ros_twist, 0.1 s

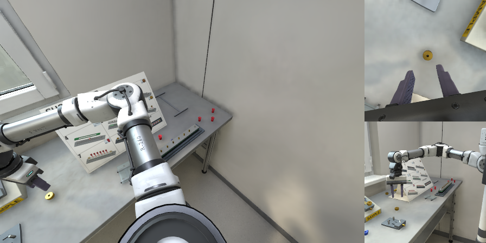R 513 440 93, -2 1 -100, 33 94 0, 41. Base. Head -9 46. Camera 250 -13 598, 69 -11 -72, -16 -99 0

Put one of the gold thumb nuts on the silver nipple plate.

twist: {linear: {x: -0.010, y: 0.036, z: -0.017}, angular: {x: -0.01, y: -0.08, z: 0.32}}
gripper: {position: 0.041}
cmd_vel: {linear: {x: 0.000, y: 0.000}, angular: {z: 0.00}}
head: {pan: 0.00, tilt: 0.00}
